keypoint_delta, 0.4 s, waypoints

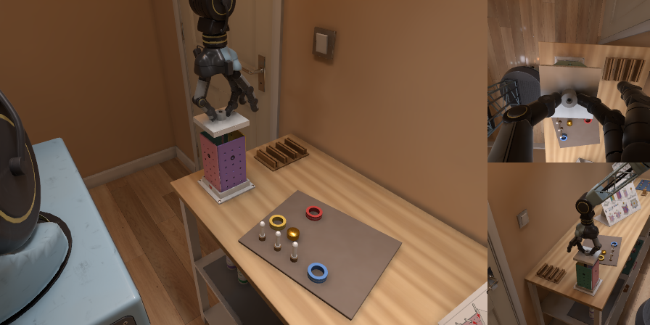R -75 391 811, 0 100 0, 82 0 57, 23, tips 0 -24 175, 30 95 176, 0 23 177, -30 95 176. Base. Camera 1474, -2 57 82, 100 3 0

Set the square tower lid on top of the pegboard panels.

R500509500513500509489500492t500519492i500501500m500471487r500500500 B500500500
